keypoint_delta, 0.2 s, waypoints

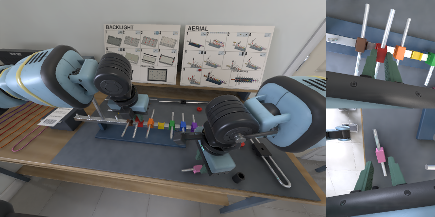R 123 360 141, 0 100 1, -14 -1 99, 30. L -97 305 288, 5 96 29, 99 -1 -13, 17. Base. Camera 431, 0 67 75, 100 0 0

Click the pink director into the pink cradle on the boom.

R500519500500500501500500501 L500508500484500502517500498 B500500500
